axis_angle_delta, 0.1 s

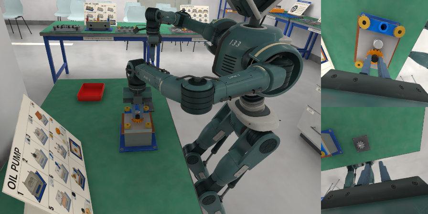R 392 -277 260, -1 0 -100, 0 -100 0, 26. L 489 72 131, 0 0 -100, -100 1 0, 19. Base. Camera 526 830 638, -15 -84 -52, -99 14 4

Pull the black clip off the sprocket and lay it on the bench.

right position: 0.0 0.0 0.0
left position: 0.0 0.0 0.8; rotation: -0.67 -0.71 -0.23 0.1; gripper: 0.0
base: 0.0 0.0 0.0
